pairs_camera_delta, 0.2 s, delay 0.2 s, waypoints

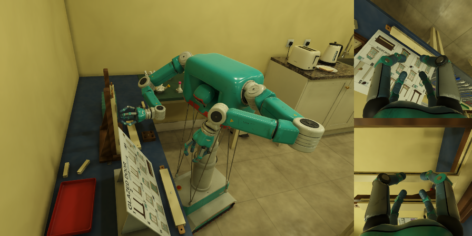R -304 -8 1164, -94 11 -31, 17 97 -17, 44, tips 0 -29 123, 29 0 123, 0 29 123, -29 0 123. L 69 152 869, -39 79 48, 92 28 29, 42, tips 0 27 123, 27 0 123, 0 -28 123, -28 0 123. Base. Camera 1585, 7 -83 -55

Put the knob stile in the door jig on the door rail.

R: position x=+18 y=-4 z=+5 rotation rx=+0.1 ry=+0.4 rz=-0.6 grip=+1 thumb thumb_x=+0 thumb_y=+0 thumb_z=+0 index index_x=+0 index_y=+0 index_z=+0 middle middle_x=+0 middle_y=+0 middle_z=-1 ring ring_x=+0 ring_y=+0 ring_z=+0 | L: position x=+0 y=+0 z=-1 grip=-1 thumb thumb_x=+0 thumb_y=+0 thumb_z=+0 index index_x=+0 index_y=+0 index_z=+0 middle middle_x=+0 middle_y=-1 middle_z=+0 ring ring_x=-1 ring_y=+0 ring_z=+0 | base forward=+1 left=+0 turn_left=+0.0
